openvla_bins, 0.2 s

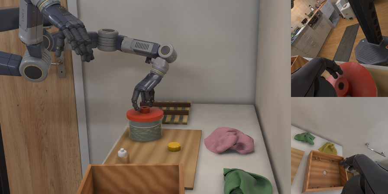R -200 -118 1111, 3 96 28, 85 13 -52, 96, tips 15 -12 123, 21 106 124, 4 106 125, -13 107 122, -28 104 102. L -4 38 1641, 3 96 29, 82 -19 54, 52, tips 21 -13 124, 25 -81 126, 5 -80 125, -10 -42 59, -22 -41 53. Base. Camera 639, -3 -96 -28

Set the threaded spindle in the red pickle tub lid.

128 128 128 128 128 128 255 128 128 128 128 128 128 128 128 128 128 128 128 128 128 128 125 119 116 127 107 122 149 127 128 128 129 129 128 128 129 128 128 129 131 128 129 130 128 128 128
